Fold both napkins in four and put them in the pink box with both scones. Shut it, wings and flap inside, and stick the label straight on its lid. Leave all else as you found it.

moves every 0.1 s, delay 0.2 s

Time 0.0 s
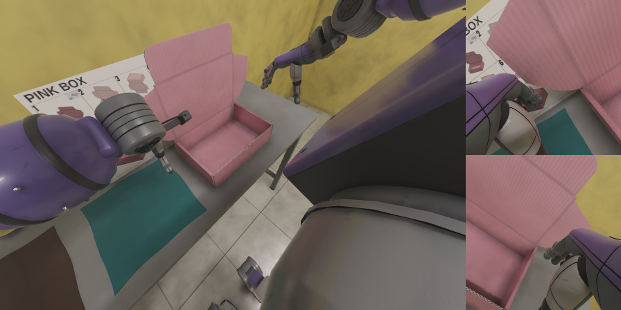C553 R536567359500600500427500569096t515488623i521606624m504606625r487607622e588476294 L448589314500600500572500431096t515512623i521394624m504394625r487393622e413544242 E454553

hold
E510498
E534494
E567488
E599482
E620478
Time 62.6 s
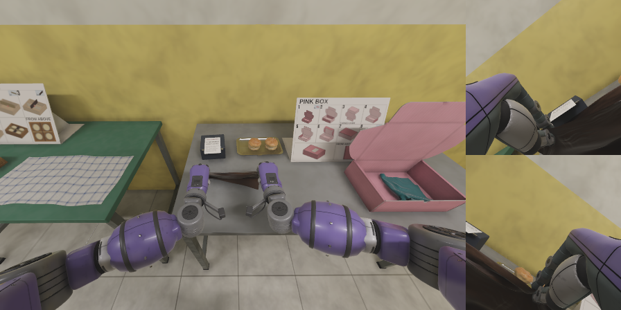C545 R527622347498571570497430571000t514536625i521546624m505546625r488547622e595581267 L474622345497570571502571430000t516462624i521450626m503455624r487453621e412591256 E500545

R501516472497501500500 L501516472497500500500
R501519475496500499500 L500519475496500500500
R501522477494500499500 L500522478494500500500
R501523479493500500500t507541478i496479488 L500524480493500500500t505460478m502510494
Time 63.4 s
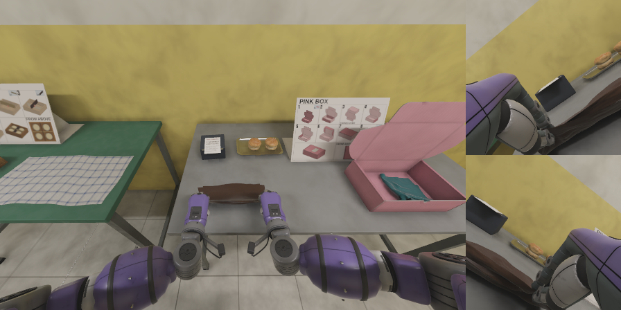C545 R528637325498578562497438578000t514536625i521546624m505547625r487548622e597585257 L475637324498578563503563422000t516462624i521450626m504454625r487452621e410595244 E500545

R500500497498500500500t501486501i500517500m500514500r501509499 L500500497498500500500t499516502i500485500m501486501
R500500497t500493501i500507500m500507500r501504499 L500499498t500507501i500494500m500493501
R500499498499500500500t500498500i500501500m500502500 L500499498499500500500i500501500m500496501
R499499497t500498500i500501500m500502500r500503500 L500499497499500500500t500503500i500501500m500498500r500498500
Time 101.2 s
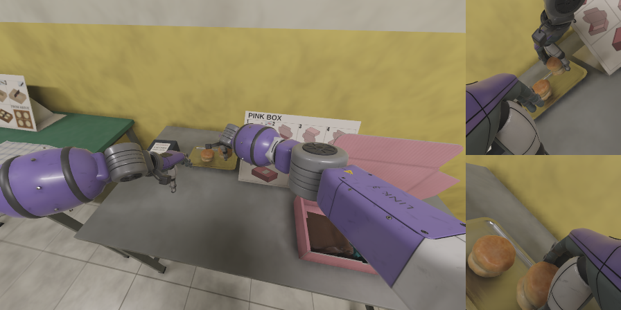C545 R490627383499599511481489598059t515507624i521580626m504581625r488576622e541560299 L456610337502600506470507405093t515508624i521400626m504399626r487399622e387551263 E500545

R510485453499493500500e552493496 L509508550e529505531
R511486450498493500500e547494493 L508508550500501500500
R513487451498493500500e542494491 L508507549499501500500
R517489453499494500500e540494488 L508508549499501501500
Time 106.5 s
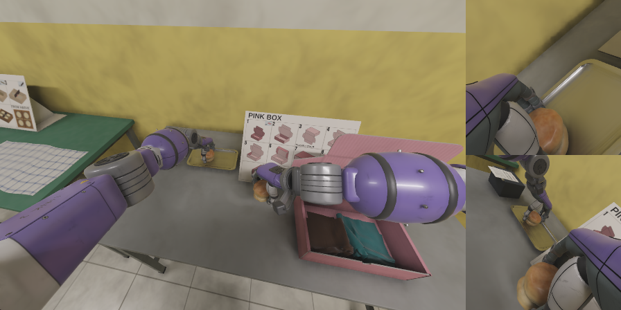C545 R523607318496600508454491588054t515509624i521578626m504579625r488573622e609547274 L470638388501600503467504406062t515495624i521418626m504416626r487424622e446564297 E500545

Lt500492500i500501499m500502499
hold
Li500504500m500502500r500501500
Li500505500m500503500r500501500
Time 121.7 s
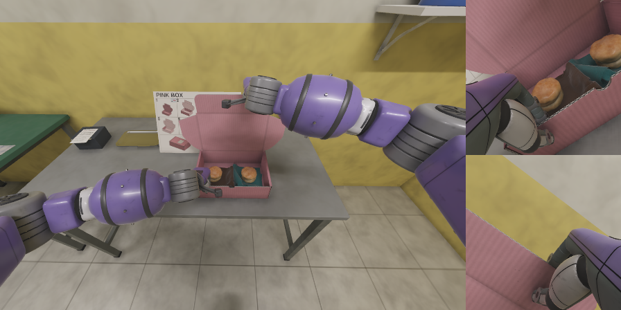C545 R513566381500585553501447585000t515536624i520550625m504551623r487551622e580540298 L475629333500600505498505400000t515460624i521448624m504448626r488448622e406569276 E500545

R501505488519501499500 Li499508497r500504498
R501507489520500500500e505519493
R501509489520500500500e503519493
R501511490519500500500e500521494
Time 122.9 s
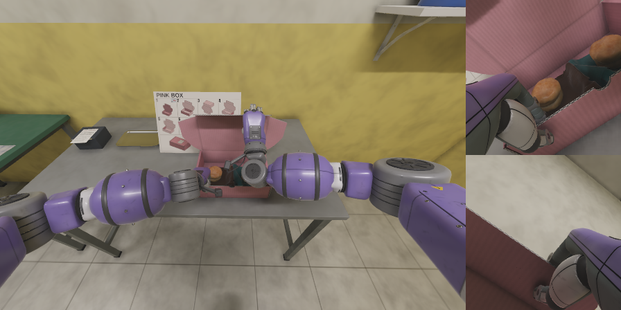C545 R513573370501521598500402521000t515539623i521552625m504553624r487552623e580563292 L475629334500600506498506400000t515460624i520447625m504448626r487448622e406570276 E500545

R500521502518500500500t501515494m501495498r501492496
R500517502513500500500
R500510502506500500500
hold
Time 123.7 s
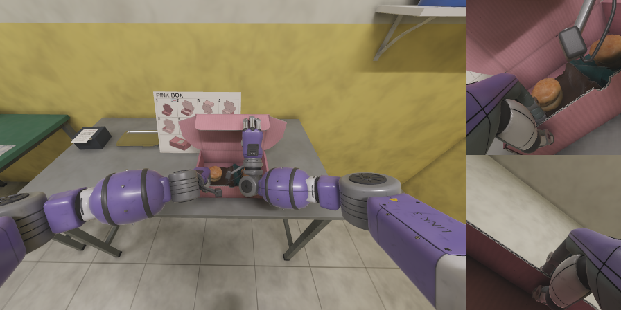C545 R513579370501491600499400491000t515539624i521552625m504552624r487551622e569572291 L475629334501600506498506400000t515460624i520447625m504448626r487448622e406570276 E500545

R500490499484500501500t500499500i500502500m500501500r500501500 L499501500t500501500i500499500m500499500r500499500
R500489500483500500500t500499500i500502500m500502500r500502500 L499499500t500502500i500498500m500498500r500498500
R500487500483500500500t500498500i500502500m500502500r500502499 L500497500t500502500i500498500m500498500r500498500e500495503
R500485499483500500500t500494500i500507500m500506500r500507499 L500491500t500505500i500494500m500493500r500493500
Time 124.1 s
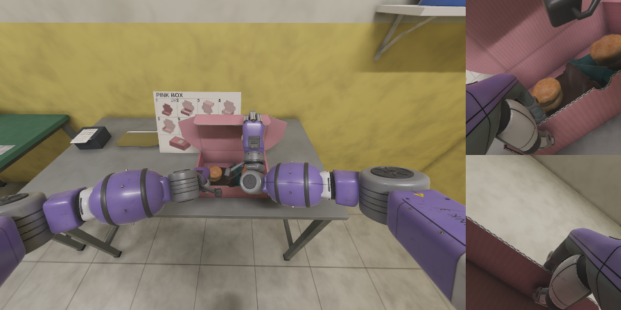C545 R513575369501513599500401513002t515537624i521554625m504554624r487553622e576567291 L475629333500600505498505400001t515462625i520446625m504446626r487446622e406569276 E500545

R500483497484500500500t500489500i500513500m500513501r500514500 L500485500t500510500i500488501m500488500r501491500
R500482492487500500500t500484501i500517501m500516502r501519500e511484502 L499482500500499499500t500514500i500484501m500486500r501486500
R500480488490500501500t500488501i500514501m500514502r501514500e510484501 L496478502501498498500t500514499i500486500m500486499
R504483487492500503500r500508500 L491478505501497495500t500509500r500489500
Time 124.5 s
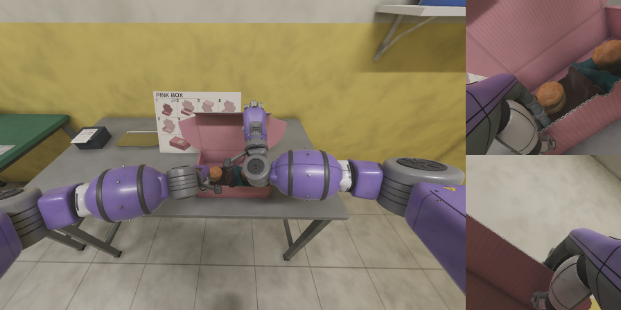C545 R513569368501536593500407536019t515529624i521563625m504563624r487564622e583561291 L475624333501600505499505400017t515469625i520437625m504437626r487438622e405567276 E500545

R509487487492500506500 L486480508502495491500m500495500
R518497490492500510500 L481483510503492488500
R525502494492500514500 L477483513504491486500
R528506496491501516500e524498483 L476484513505491485500
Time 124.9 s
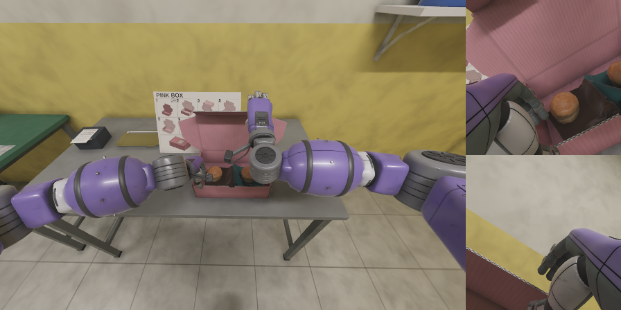C545 R515564362498547588506412547040t515520625i521574626m504574626r487575622e588556290 L471615336510599508506508400040t515481625i520426625m504426625r487426622e400563275 E500545

R530507496491501517500e525496482 L476483514505490484500
R530508497491501517500e526496480 L476483514504490484500
R530509497491500517500e525497478 L477484516504491485500
R531508497492501518500e524494476 L477484522505491485500
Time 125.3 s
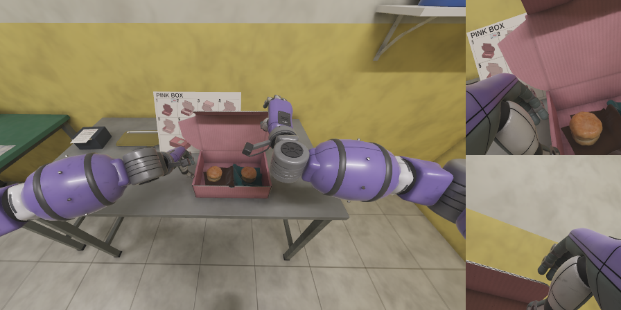C545 R527566360487557581525423558040t515519625i521574626m504574626r487575622e598555283 L462608342530594517522511403040t515481625i520426625m504425625r487425622e392560266 E500545

R530509497492501517500 L478486526505491485500
R529509500491501517500 L479485530505490485500
R528512504491500517500 L479487533504490485500
R526514512491500517500 L480486534504491485500
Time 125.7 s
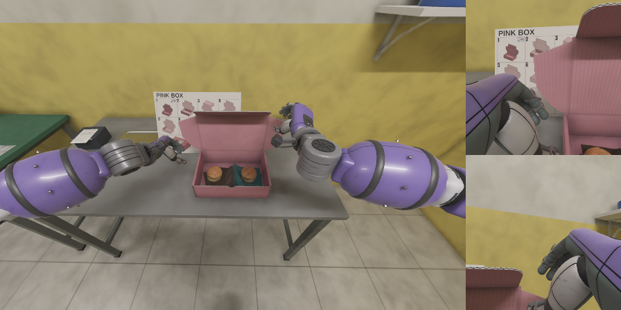C545 R539570359472561574544440567040t515519625i521574626m504574626r487575622e608553274 L452601352547584529537511408040t515481625i520426625m504425625r487425622e387557261 E500545

R525516520491501517500 L479485535505490485500e503501507
R523517524491501517500 L480486534505490486500
R523518526491501517500e501497500 L480486535505490485500
R523517526492501517500e499496502 L480485535505491485500
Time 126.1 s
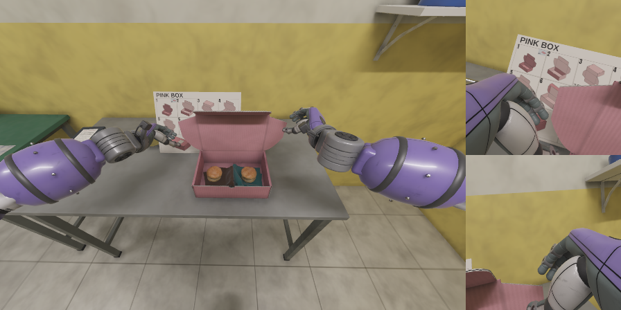C545 R550576364457562566557462573040t515519625i521574626m504574626r487575622e614551266 L444594367559570541552507415040t515481625i520426625m504425625r487425622e388557262 E500545

R522518526491501517500 L481487532504491486500
R522520526491500517500 L488492520502494491500
R521517524492500516500
R514510515495501510500 L499500501501499500500
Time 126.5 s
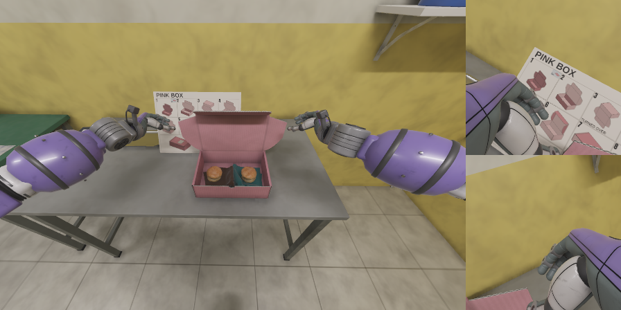C545 R558584375442557558564488576040t515519625i521574626m504574626r487575622e613551267 L437587381566554553563500422040t515481625i520426625m504425625r487425622e392559266 E500545

hold
hold
hold
R489501499 L512500499
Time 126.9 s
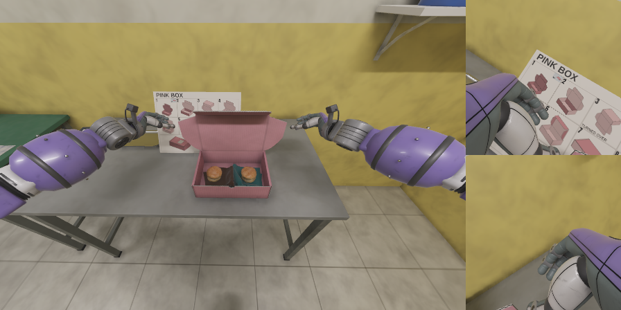C545 R563587381435553555565501576040t515519625i521574626m504574626r487575622e612551270 L436587382566553554564500423040t515481625i520426625m504425625r487425622e392560267 E500545

R478501499 L523500498
R473501499501500500500 L527501497
R473500499 L526500498500500499500
R474500498e492505509 L527500498
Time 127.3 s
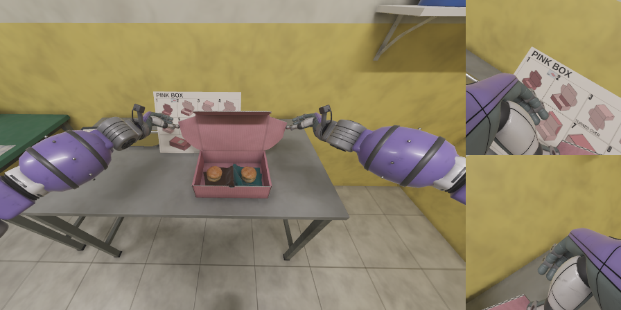C545 R557587380436553555565500576040t515519625i521574626m504574626r487575622e610552271 L442587381565553554564500423040t515481625i520426625m504425625r487425622e394562268 E500545

R476500498500500501500e492503509 L524500498
R484500499 L515500498501500500500
L506499499
hold
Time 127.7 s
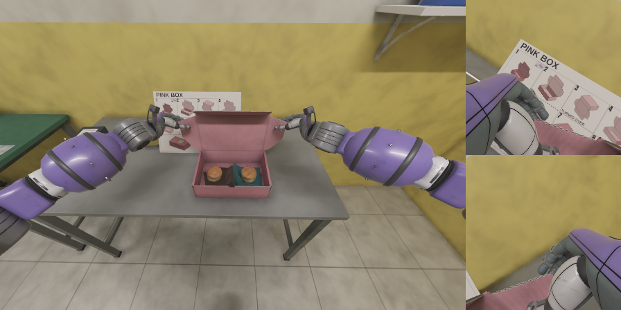C545 R546587379435552555565500576040t515519625i521574626m504574626r487575622e607555274 L453587380566552554564500423040t515481625i520426625m504425625r487425622e398566270 E500545

Rt500504500i500496500m500496500r500496500 Lt500494500i501502501m500503500r500503500
Rt500507500i500494500m500494500r500494500 Lt500492500i501504501m500505500r500505500
Ri500494500m500494500 Li500505500m500505500r500505500
Rt500506500i500494500m500494500r500494500 Lt500494500i500507500m500506500r500505500
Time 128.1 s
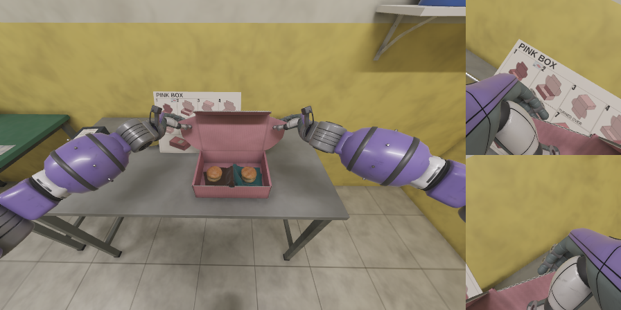C545 R546587379435552555565500576036t515521625i521572626m504572626r487573622e606555275 L453587380566552554564500423036t515478625i521427626m504427626r487427622e399567270 E500545

Rt500505500i500494500m500494500r500494500 Lt500495500i500507500m500506500r500505500
Rt500505500i500494500m500494500r500494500 Lt500495500i500506500m500506500r500505500
Rt500505500i500494500m500494500r500500499 Lt500495500i500507500m500506500r500505500
Rt500505500i500494500m500494500 Lt500499500i500507500m500506500r500501500
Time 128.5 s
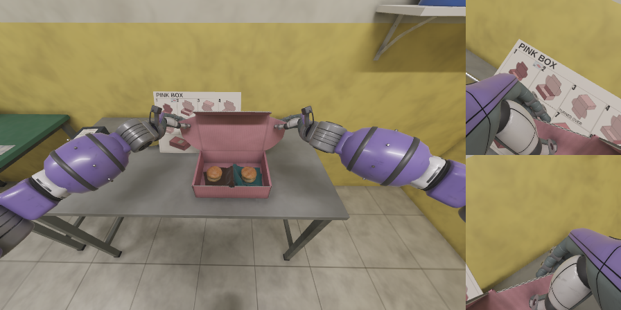C545 R546587379435552555565500576021t515529625i521565626m504564626r487566622e606555275 L453587380566552554564500423021t515471625i521435626m504434626r487433622e399566270 E500545

Rt500506500i500494500m500494500 Li500507500m500506500
Rt500501499i500493499m500494499 Lt500500499i500507499m500506499
Ri500493499m500494499 Li500507499m500506499
Rt500503499i500496500m500498499 Li500506500m500505500
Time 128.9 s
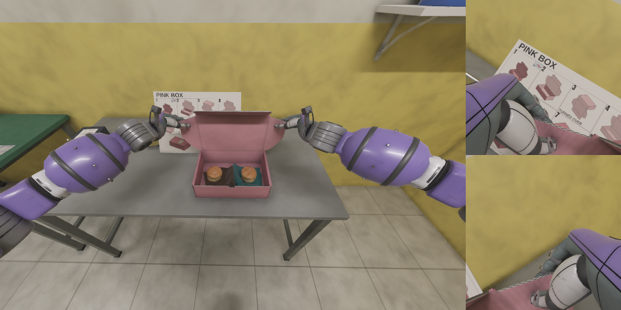C545 R546587379435552555565500576010t515533625i521557626m504558626r487568621e606555275 L453587380566552554564500423012t515469625i521443626m504441626r487434622e399566270 E500545

Rt500510498i500498499m500498499 Lt500498500i500502500m500499500
Rt501516496i500497498m500498498 Lt501492498i500502498m500500499r500501500
Rt502517495i499495497m500496498r500499500 Lt501487496i499505496m500501498r500502499
Rm500494497 Lt502484495i499506496m500503498r500502499
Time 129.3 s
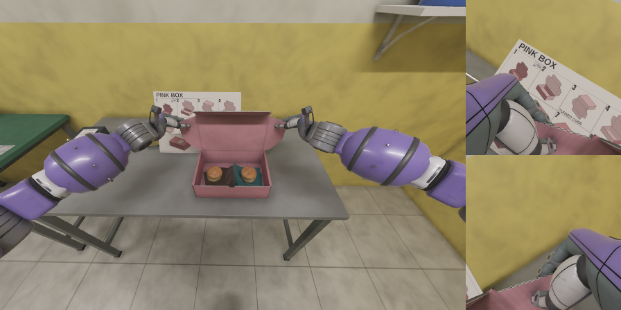C545 R546587379435552555565500576006t515534624i521552625m504556626r487568621e606555275 L453587380566552554564500423009t515470625i521447626m504445625r487434622e399566270 E500545

Rt502513496 Lt501488496m500504498r500502499
Rr500499500 Lm501505498
hold
Rr500499500
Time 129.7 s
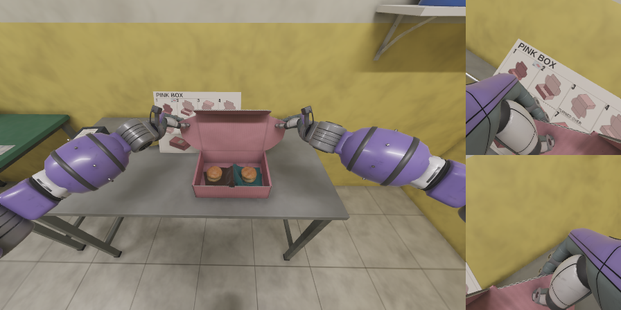C545 R545587379435552555565500576003t515536624i520552624m504556626r487567621e606555275 L453587380566552554563500423002t515465623i521450624m504445624r487436621e399567270 E500545

hold
R501501499500501500500 L499500499t502490497i500503499
R499501494500503500500 L501501494500497500500
R498501488500506500500t501511496r500499500 L502501488500494500500t501491497
R496501485500507500500 L504501485499493500500t501491498e499506494
R493501485500507500500i500497499 L507501485499493500500t501492498i500502499e501506496
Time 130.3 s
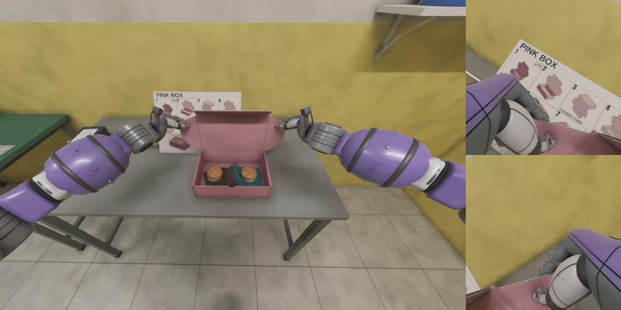C545 R545587378436552557567500574002t515537624i520552624m504556626r487566621e606556274 L454587379565552556565500424002t515465623i521450624m505445625r487436621e399567270 E500545

R490500487500507500500t502510497r500498499 L510501487500493500500e504508497
R487500488500507501500 L512501487500493499500
R485501489500506501500t503507498 L514500488500494499500
R482501489500506501500 L517501489500494499500t503496499i499504499m500507497
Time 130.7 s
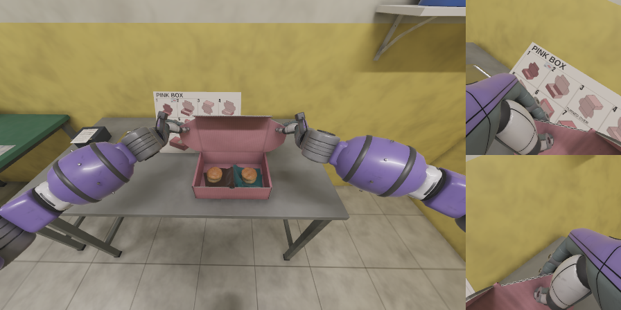C545 R544587372444552564575499566001t514539623i520552624m504558626r487567621e606558273 L455588373558552563573500432001t514462623i521449624m505444625r487435621e399570268 E500545

R482502489501505501500 L517502490501494499500
R482503490501505502500 L517503489501495498500t503498500i499507498
R483503489502504502500t503503499i500493497 L517504488502496498500
R484505489502504502500 L516505488502496498500t501498500i500509497m500505498
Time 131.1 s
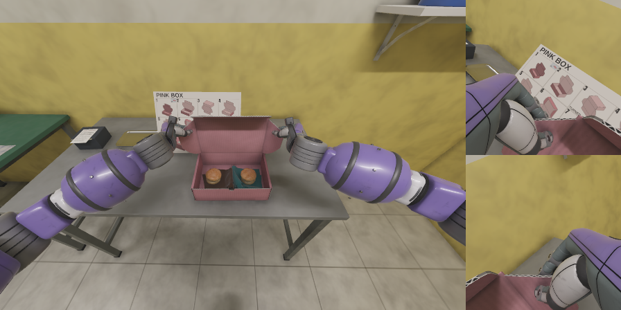C545 R539588368450551570581499559000t514541623i521554625m504556625r487565621e603562275 L459588369551551569580500440000t515460622i521446625m504444625r487437621e402575267 E500545

R486507488503503502500 L514507488503497498500i500507497m500503499
R487508488503502503500i500494498m500498499e491520496 L514509487503498497500m500502499
R489511485504502503500e492525489 L512513484504499497500t499496498e504512490
R490514482505501504500e493527483 L511516482504499496500m500502499e502512486
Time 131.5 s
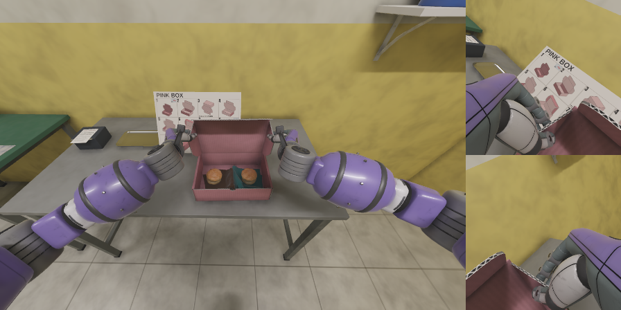C545 R535589363453547575585499553000t517539623i521555625m504553624r487565621e600567275 L463589364548547574584501446001t517462623i522445626m504447624r487437621e406580266 E500545

R491517482506500504500t499506498e494527479 L510520481505500495500e501513482
R492521482506499504500e495527476 L509523481505502495500t499497499e501515479
R493523482506498505500e496526474 L508525481505502496500e503518474
R493523484506498505500e495523473 L507525483506502496500e507520472
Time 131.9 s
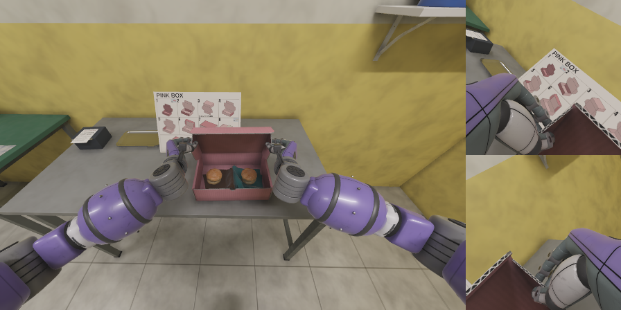C545 R534594356454538580587499550003t517538623i522557626m504555625r487565621e597577269 L464594357547537580586501449003t516462623i522443626m504445625r487437621e406584261 E500545

R494525485506498505500e494522473 L507526485506502495500e510521469
R495525486507497504500e493521472 L505527486506503495500e512520468
R496526488506497504500e493519471 L503528488506503495500e512518469
R498525490506496505500e489521467 L501528490505504495500e512515470
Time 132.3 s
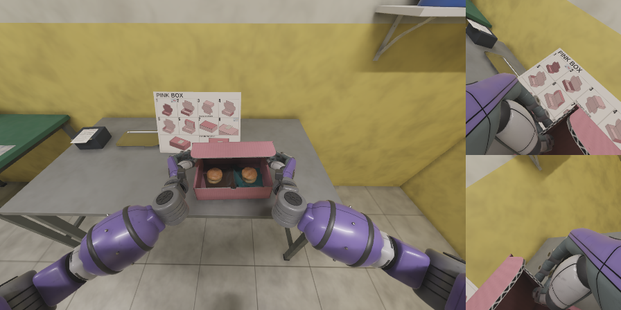C545 R533602349452527584587500550004t516538623i522558626m504555625r487565621e596587258 L465602349549526583586501449006t514465623i522443626m504444625r487437621e408592248 E500545

R499525492506495505500i498489497e478529452 L498528491505505495500e513514469
R502525492506495504500e464533442 L496526492505505496500e519515467
R503518494e471521459 L497519494t502490498i498510497e516510477
R501510497i499489495e487508482 Le507504489
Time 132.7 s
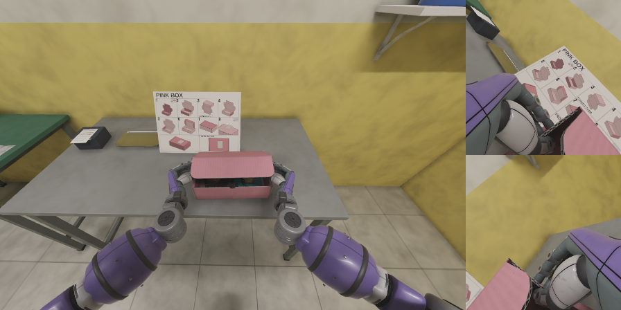C545 R534611344448515584585500553004t514537624i521556626m504555625r487565621e590596242 L464611345554515583584501446009t515468624i522444626m504444625r487437621e413599235 E500545

Li498511496
R500503500 Lt501488497i499510496
Rt502510498i499492497m501499500
L500500500500500500500
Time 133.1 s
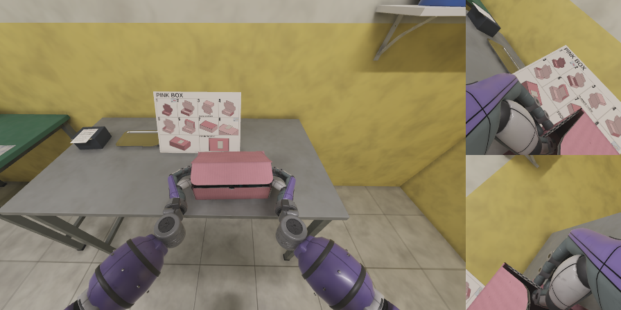C545 R535614343446513583584500554003t515535624i521553625m504554624r487565621e583602231 L463614344554513583584501445009t515469625i521445626m504444625r487437621e419602229 E500545

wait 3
Lt501490498i499508497m500503499
Lt500496499i500503499m500501499
Lt500501500i500499500m500499500
Rt500510497i500492497 Lt500501500i500499500r500499500
Lt500501500i500498500m500498500r500497500
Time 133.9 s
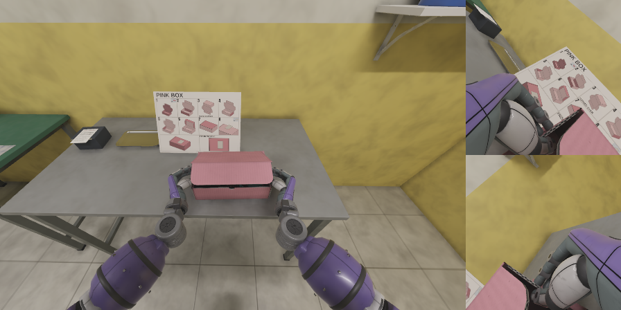C545 R535614343446513583584500554004t516535625i520553625m505554625r487565621e583602231 L464614344553512584584501446009t515469625i521445626m504445625r487437621e419602229 E500545

Lt500501500i500498500m500497500r500496500
Lt500504499i500495499m500494500r500495500
Lt500510499i500486499m500488500r500490501
Lt500515500i500483500m500484501r500486501
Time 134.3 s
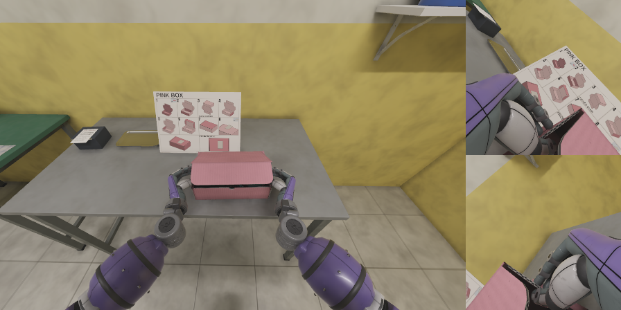C545 R535614343446513583584500554003t516536624i521554625m505554625r487565621e583602231 L464614344554513583584501445014t515472625i521442626m504443625r487434621e419602229 E500545

Lt500509500r500490501
Lt500502500r500496500
Lt500497500r500502500
Lr500503500
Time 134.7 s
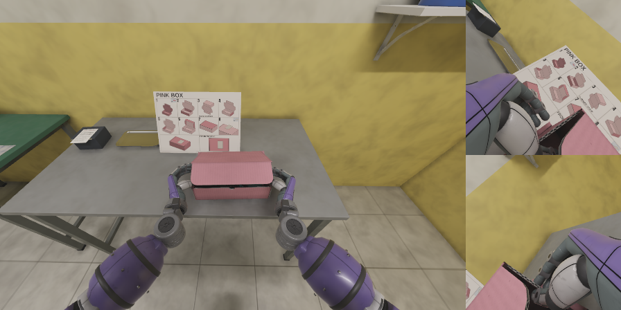C545 R535614343446513583584500554003t516536624i521554625m505554625r487565621e583602231 L463614344554513583584501445043t515485624i521426626m504427625r487421622e419602229 E500545

Lr500503500
hold
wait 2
L500502498499501500500
L501503494499502500500e500500493
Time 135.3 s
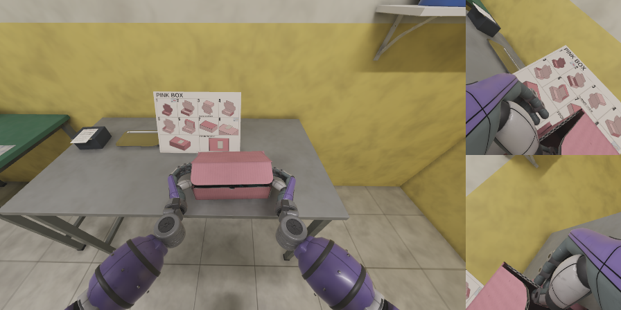C545 R535614343446513583584500554003t516536624i521554625m505554625r487565621e583602231 L463614344554513583584501445041t515482624i521425626m504425626r487424622e419602229 E500545

L501502487e504502482
L499500479500501500500t500501500i500499500m500498500r500499500e506502474
L494499476500502502500t500507500i500493500m500493500r500493500e500498471
L487496478500504505500t500513500i500488500m500487500r500488500e491493473
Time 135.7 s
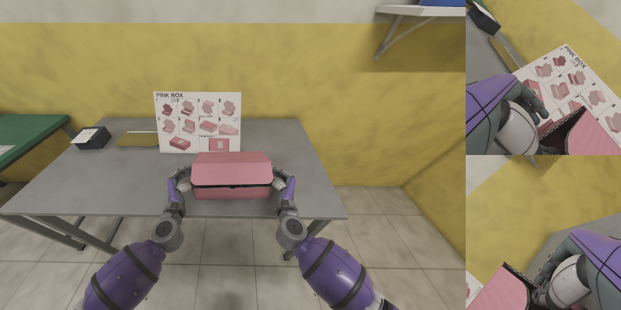C545 R535614343446513583584500554003t516536624i521554625m505554625r487565621e583602231 L464615340556514582582500443042t515482624i521425626m504425626r487424622e419602226 E500545

L478494484499506510500t500513500i500488500m500488500r500488500e481487478
L471491491499509513500t500508500e472482485
L468488495499510515500e466477491
L471487497499510516500e463473498
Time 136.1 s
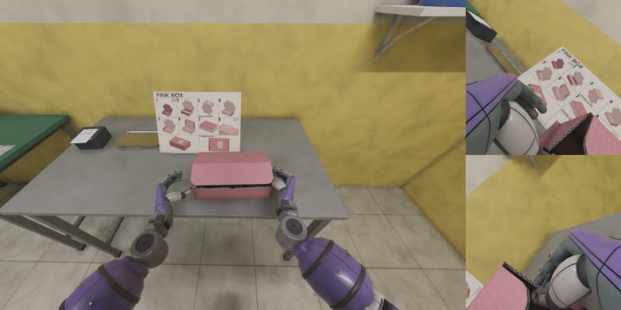C545 R535615343446513583584500554003t516536624i521554625m505555625r487565621e583602231 L457613331560521577578508438066t515494624i521412626m504412626r487412622e416600215 E500545

L482482501498510516500e457466512
L494478505496509516500e454458527
Rt499509497m499499500 L504472509495507517500e456454540
L511471510494506517500
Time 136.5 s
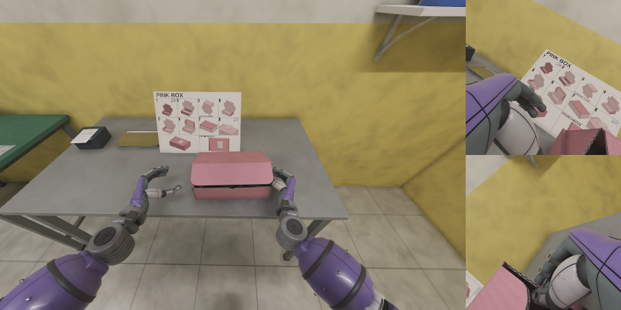C545 R535614343446513583584500554003t516536624i521554625m505555625r487565621e583602231 L447607330564537567564522426069t515496624i521411626m504411626r487411622e400588214 E500545

L514471510493506517500
L514470511493506517500
L515471511493506517500
L519473510493506517500
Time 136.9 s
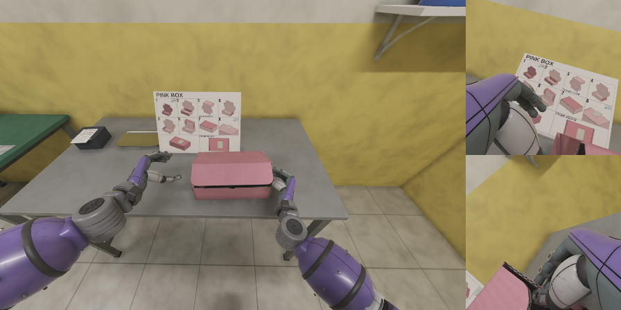C545 R535614343446513583584500554003t515536624i521554625m504555625r487565621e583602231 L452595334558558557550530419069t515496624i521411626m504411626r487411622e385570231 E500545

L526478508493507517500
L535484507492507517500
L543489506493507517500e531514552
L548493505493507518500e539513556
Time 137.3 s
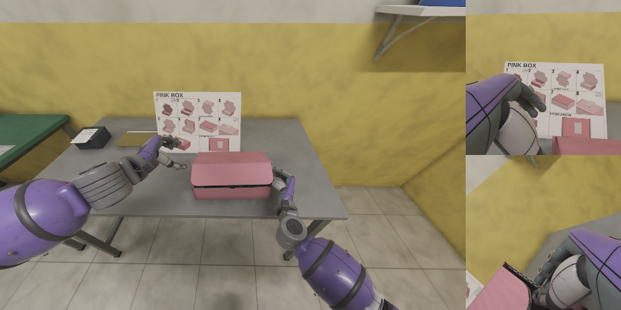C545 R535615343446513583584500554003t515536624i521554625m504555625r487565621e583602231 L460586337545577546535532412069t515496624i521411626m504411626r487410622e385565246 E500545

L547495504493507517500e544509554
Rt500507498i500493497 L548495503493507517500e550505553
Rt500503499i500497499m500499500 L549498503494506516500e553500548
Rt500499500i500501500m500501500 L550501503495505515500e556497542
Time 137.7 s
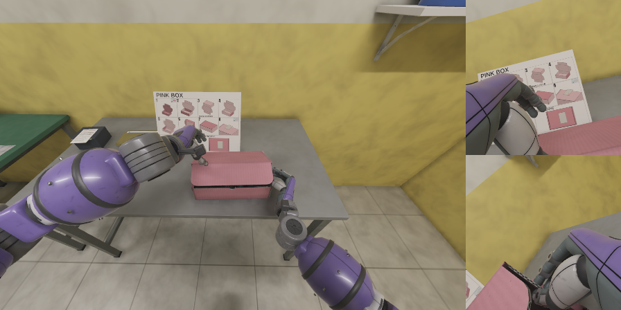C545 R535615343446513583584500554003t515536624i521554625m504555625r487565621e583602231 L480583339528590533518528406070t515496624i521411626m504411626r487410622e401571269 E500545

Rt500499500r500501500 L552507502495505514500e557496535
Rt500498500i500502500m500502500r500503500 L552512501495504513500e556497527
Rt500498500i500502500m500503500r500504500 L547518501496504510500e550499517
Rt500496500i500505500m500506500r500505500 L541524502497503508500e541502509
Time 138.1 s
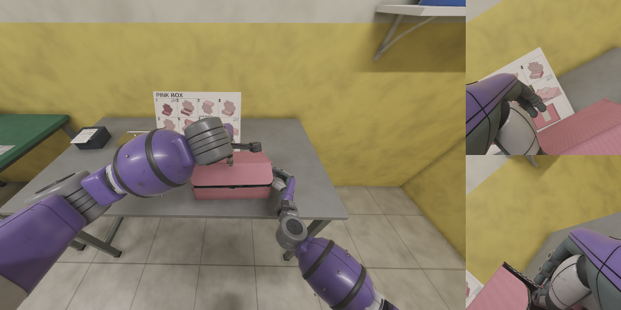C545 R535615343446513583584500554006t515534624i521555625m504556625r487565621e583602231 L500585339509597523505523403070t515496624i521411626m504411626r487410622e424570288 E500545

Rt500490500i500513500m500512500r500510501 L525519502498502505500
Rt500486500i500516500m500515500r500514501
Rt500488500i500514500m500513500r500513501
Rr500506500 L499501500
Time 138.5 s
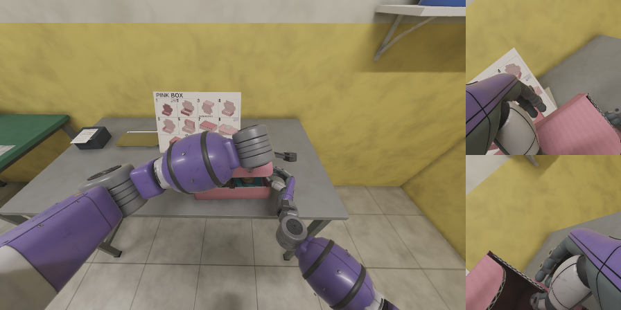C545 R534615343446513583584500555022t515527624i521564625m504565625r487574621e583602231 L514593340499598519499519402070t514496624i521411626m504411626r487410622e442570293 E500545

Rt500498500r501500500 Lt501500500
Rr500497500
Rr500496500
Rr500496500
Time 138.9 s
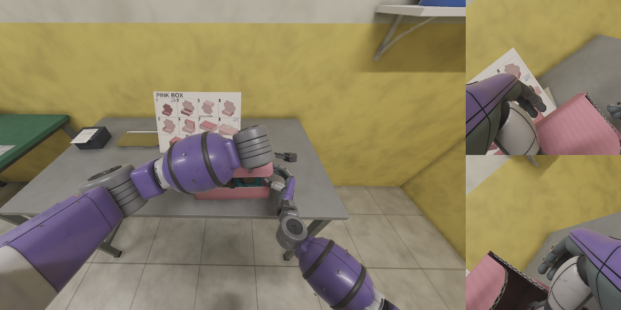C545 R534615343446513583584500555042t515518624i521575625m504575625r488582622e583602231 L514593340500598519499519402070t515496624i521411626m504411626r487410622e442570293 E500545

Rr500496500 L500501501
Rr500497500
hold
Lt501499500
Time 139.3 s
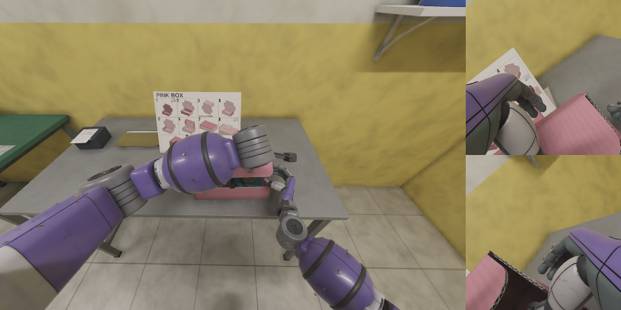C545 R535615343446513583584500555041t515519624i521575625m504575625r487577622e583602231 L514593340500598519499519402070t515496624i521411626m504411626r487410622e442570293 E500545

hold
R500500499e497502496
R500500496e494504490
R500500489e492504482
R501500482500500499500t500495500i500505500m500505500r500504500e494502475
R504499476500498498500t500490500i500510500m500510500r500509500e498499470
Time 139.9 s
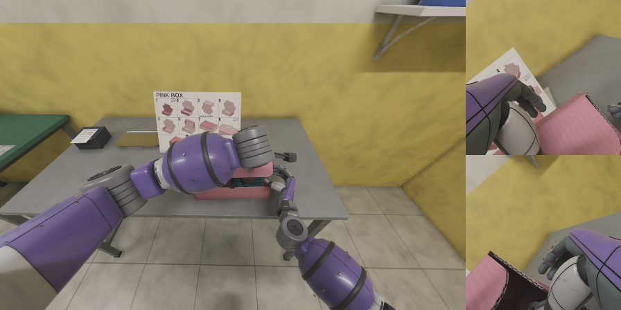C545 R534615342446513583584500555041t515519624i521575625m504575625r487576622e582603229 L514593340500598519499519402070t515496624i521411626m504411626r487410622e442570293 E500545

R510497476500497495500t500486500i500513500m500513500r500513500e505496469
R520494482499494491500t500490500e514490474 Lt501499500
R527492488499492488500i500505500e524485480
R532490492499490486500e531479486 L500500500t500499500
